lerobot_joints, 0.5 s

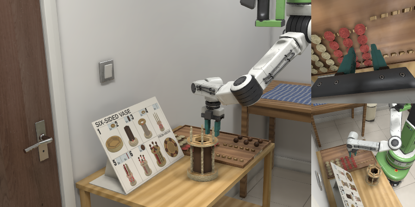R joints -70 59 107 104 -54 -83 -123, 698 43 84, 2 1 -100, -99 14 -2, 38. Torso joints 547. Base. Camera 29 1780 774, 47 -84 -28, -88 -48 -3
{"j1.pos": -69.7, "j2.pos": 58.7, "j3.pos": 106.5, "j4.pos": 104.1, "j5.pos": -54.4, "j6.pos": -83.4, "j7.pos": -123.1, "grip.pos": 40, "t1.pos": 547.5, "forward.pos": 0.0, "left.pos": 0.0, "turn_left.pos": 0.0}

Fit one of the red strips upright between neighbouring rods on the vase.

{"j1.pos": -68.6, "j2.pos": 56.5, "j3.pos": 107.9, "j4.pos": 100.0, "j5.pos": -53.5, "j6.pos": -80.8, "j7.pos": -123.7, "grip.pos": 40, "t1.pos": 546.9, "forward.pos": 0.0, "left.pos": 0.2, "turn_left.pos": 0.0}
